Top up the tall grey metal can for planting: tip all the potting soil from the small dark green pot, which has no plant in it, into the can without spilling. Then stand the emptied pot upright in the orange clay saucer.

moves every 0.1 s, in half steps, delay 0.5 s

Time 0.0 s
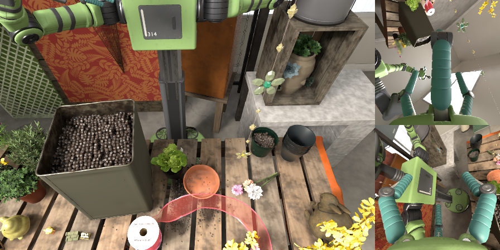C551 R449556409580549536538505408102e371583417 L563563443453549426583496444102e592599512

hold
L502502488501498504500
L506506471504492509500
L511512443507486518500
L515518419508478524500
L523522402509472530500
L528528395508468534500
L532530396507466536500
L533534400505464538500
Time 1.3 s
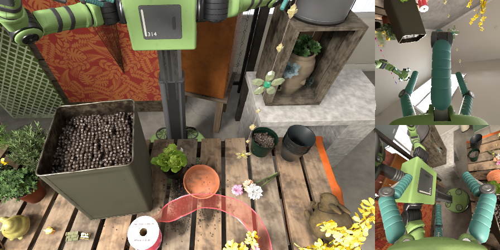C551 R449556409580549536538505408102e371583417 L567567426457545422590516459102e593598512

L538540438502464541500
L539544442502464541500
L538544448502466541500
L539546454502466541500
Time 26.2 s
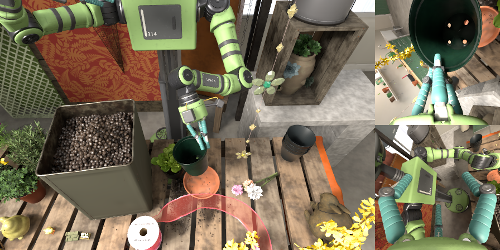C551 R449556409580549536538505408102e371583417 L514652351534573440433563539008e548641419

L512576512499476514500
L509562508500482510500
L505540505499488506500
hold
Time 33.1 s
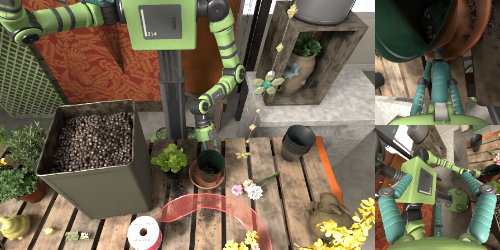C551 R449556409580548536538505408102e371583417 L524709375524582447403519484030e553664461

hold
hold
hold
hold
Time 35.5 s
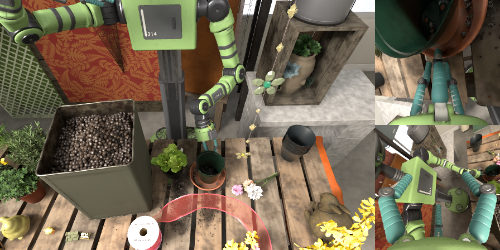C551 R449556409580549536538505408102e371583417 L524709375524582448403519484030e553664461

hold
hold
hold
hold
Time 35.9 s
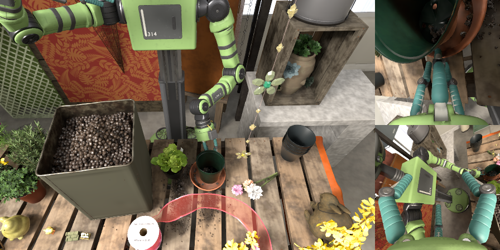C551 R449556409580549536538505408102e371583417 L524709375524582448403519484030e553664461

hold
hold
hold
hold
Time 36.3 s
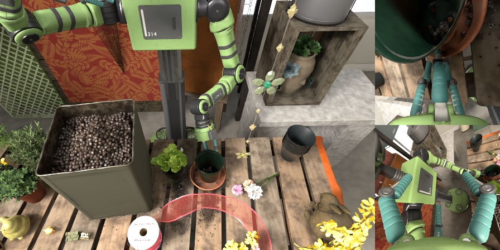C551 R449556409580549536538505408102e371583417 L524709375524582448403519484030e553664461

hold
hold
hold
hold
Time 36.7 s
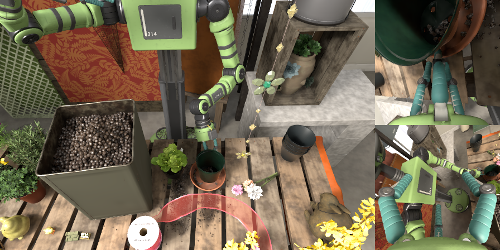C551 R449556409580549536538505408102e371583417 L524709375524582448403519484030e553664461

hold
hold
hold
hold
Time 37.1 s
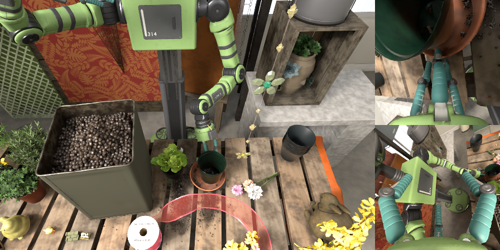C551 R449556409580549536538505408102e371583417 L524709375524582447403519484030e553664461

hold
hold
hold
hold
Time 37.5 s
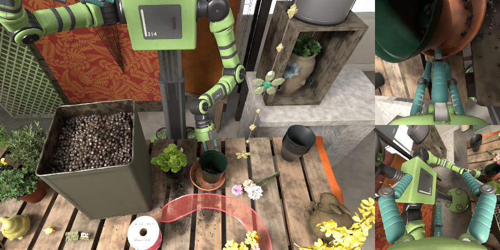C551 R449556409580549536538505408102e371583417 L524709375524582447403519484030e553664461

hold
hold
hold
hold
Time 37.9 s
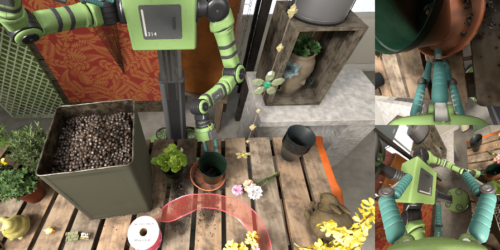C551 R449556409580549536538505408102e371583417 L524709375524582448403519484030e553664461

hold
hold
hold
hold
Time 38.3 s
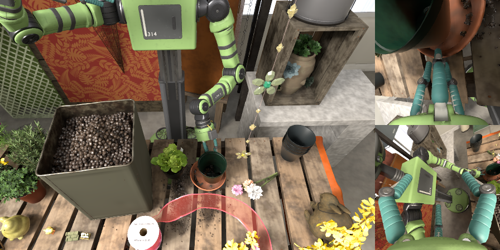C551 R449556409580549536538505408102e371583417 L524709375524582448403519484030e553664461

hold
hold
hold
hold
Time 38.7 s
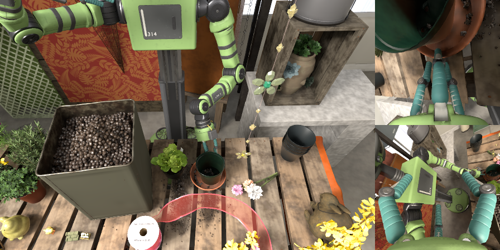C551 R449556409580549536538505408102e371583417 L524709375524582448403519484030e553664461

hold
hold
hold
hold
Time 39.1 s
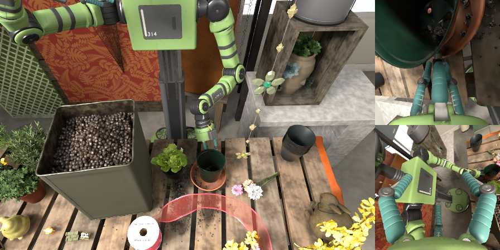C551 R449556409580549536538505408102e371583417 L524709375524582448403519484030e553664461

hold
hold
hold
hold
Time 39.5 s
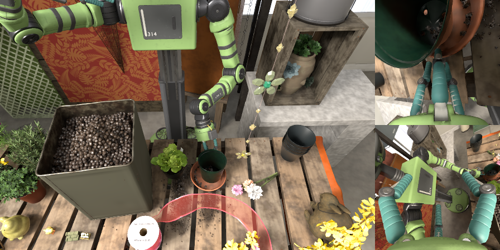C551 R449556409580549536538505408102e371583417 L524709375524582447403519484030e553664461

hold
hold
hold
hold
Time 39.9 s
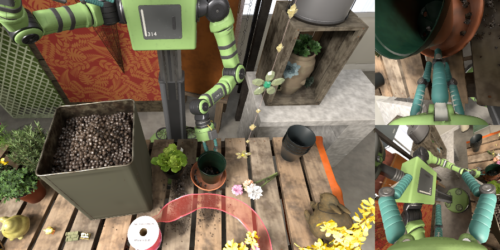C551 R449556409580549536538505408102e371583417 L524709375524582448403519484030e553664461

hold
hold
hold
hold
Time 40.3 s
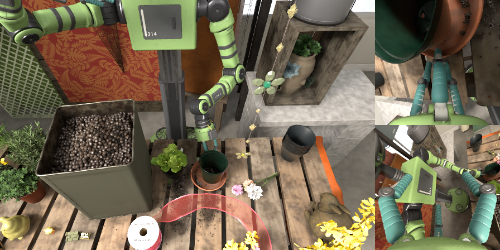C551 R449556409580549536538505408102e371583417 L524709375524582448403519484030e553664461

hold
hold
hold
hold
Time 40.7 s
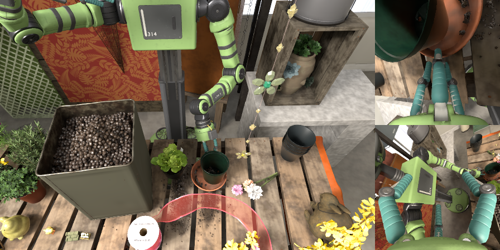C551 R449556409580549536538505408102e371583417 L524709375524582447403519484030e553664461

hold
hold
hold
hold
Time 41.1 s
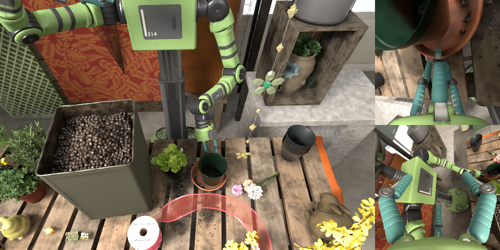C551 R449556409580549536538505408102e371583417 L524709375524582448403519484030e553664461

hold
hold
L512502488
L523504478500500500470
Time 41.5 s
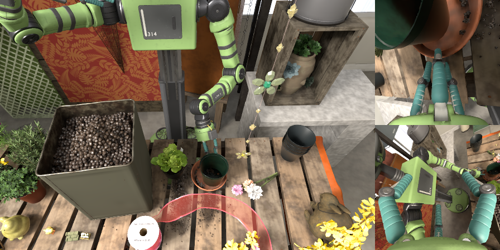C551 R449556409580549536538505408102e371583417 L524709375524582447403519484030e553664461

L523504476
L513504484
L505500497500498500500
L498494502498494502500
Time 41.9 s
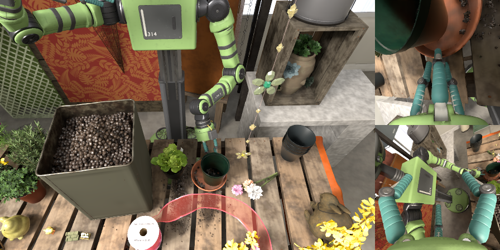C551 R449556409580549536538505408102e371583417 L524709375524582448403519484030e553664461

L488488508498486502500
L477484512497480504500
L468488516498474502500
L464492516496472501500
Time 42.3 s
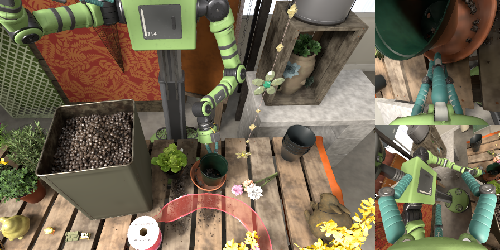C551 R449556409580548536538505408102e371583417 L527709372524582447403519485012e553664459

L469502514498476500500
L475504512498482500500
L486508508
L495508505
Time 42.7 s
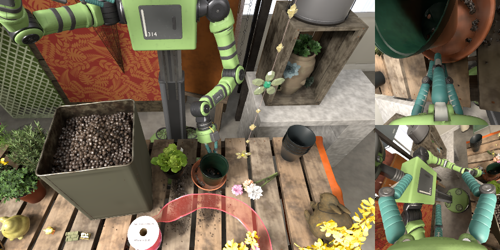C551 R449556408580549536538505408102e371583417 L526709373527582449404519479011e551665459

L499508504
L500506502502498500519
L499502504
L501498504
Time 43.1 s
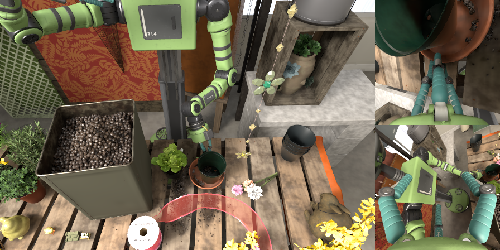C551 R449556409580548536538505408102e371583417 L521709375534582453408519466011e543667458

L502496502502500500500
hold
hold
hold
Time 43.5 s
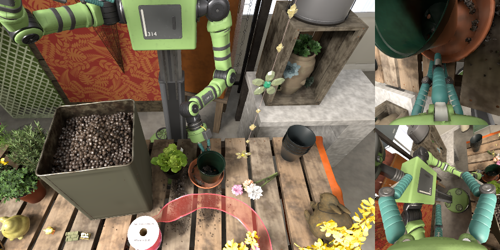C551 R449556409580549536538505408102e371583417 L520709376535581453409518464014e542667459

hold
hold
hold
hold
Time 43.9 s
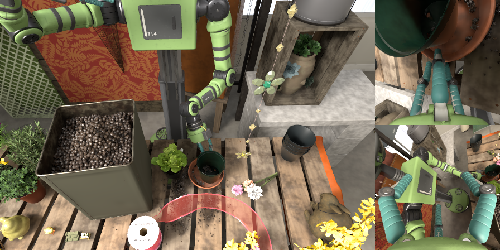C551 R449556409580548536538505408102e371583417 L520709376535582455409519463030e541667459

hold
hold
hold
hold
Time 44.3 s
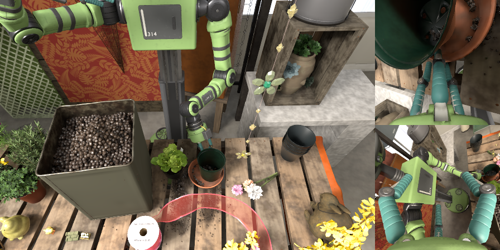C551 R449556409580548536538505408102e371583417 L520709376535582455409519463030e541667459

hold
hold
hold
hold
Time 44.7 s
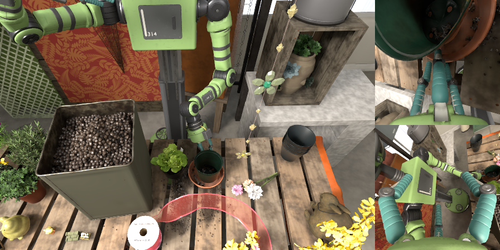C551 R449556409580549536538505408102e371583417 L520709376535582455409519463030e541667459

hold
hold
hold
hold
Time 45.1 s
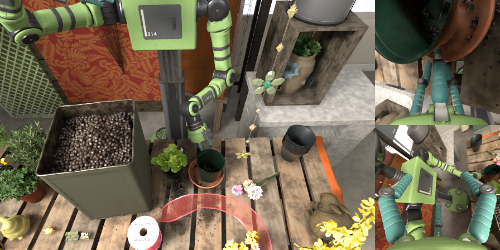C551 R449556409580549536538505408102e371583417 L520709376535582455409519463030e541667459

hold
hold
hold
hold
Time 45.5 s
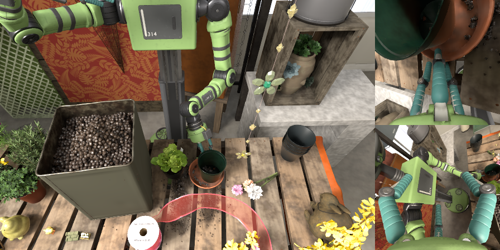C551 R449556409580549536538505408102e371583417 L520709376535582455409519463030e541667459

hold
hold
hold
hold
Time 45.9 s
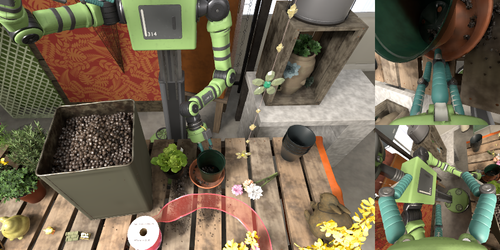C551 R449556409580549536538505408102e371583417 L520709376535582455409519463030e541667459

hold
hold
hold
hold
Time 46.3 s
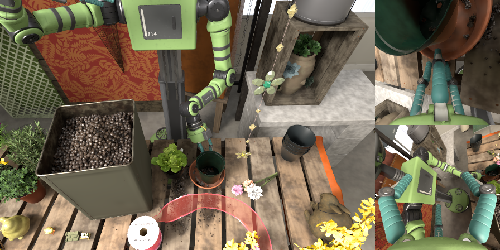C551 R449556409580549536538505408102e371583417 L520709376535582455409519463030e541667459

hold
hold
hold
hold
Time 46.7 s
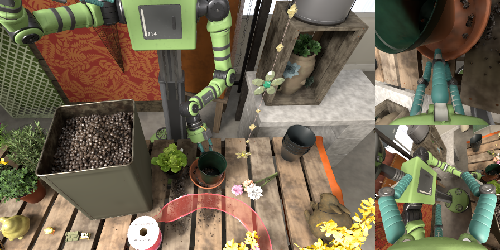C551 R449556409580549536538505408102e371583417 L520709376535582455409519463030e541667459

hold
hold
hold
hold
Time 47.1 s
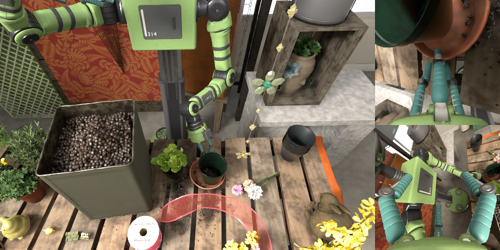C551 R449556409580549536538505408102e371583417 L520709376535582455409519463030e541667459

hold
hold
hold
hold
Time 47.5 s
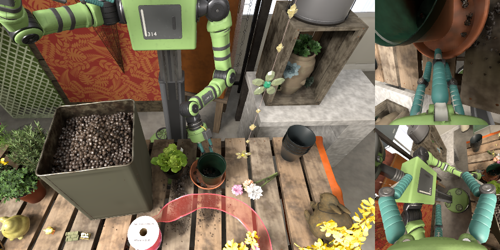C551 R449556409580549536538505408102e371583417 L520709376535582455409519463030e541667459

hold
hold
hold
hold
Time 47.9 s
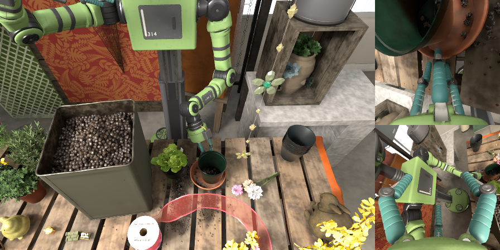C551 R449556409580549536538505408102e371583417 L520709376535582455409519463030e541667459

hold
hold
L510502492500500500470
L515504485
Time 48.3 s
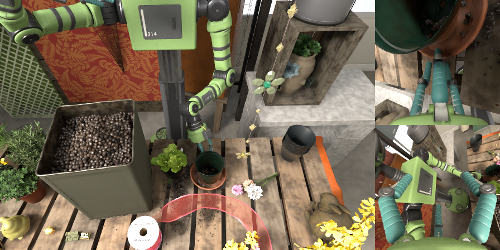C551 R449556409580549536538505408102e371583417 L520709376535582455409519463030e541667459

L515498485498500502500e512496490
L507492497498498502500e509498496
L495486507498494502500
L483482513496492501500
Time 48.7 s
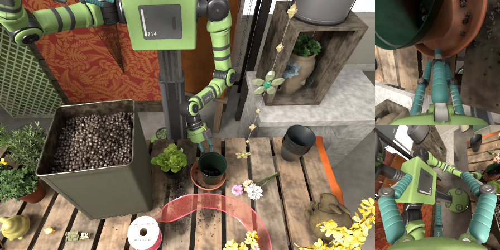C551 R449556409580549536538505408102e371583417 L520709376535582455409519463030e541667459

L477484514496490501500
L475488514496490499500
L482490509
L489490506
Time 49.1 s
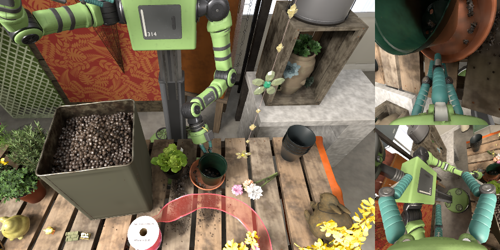C551 R449556409580548536538505408102e371583417 L522709374535582454409518463010e543667457

hold
L498494502494500501500
hold
hold
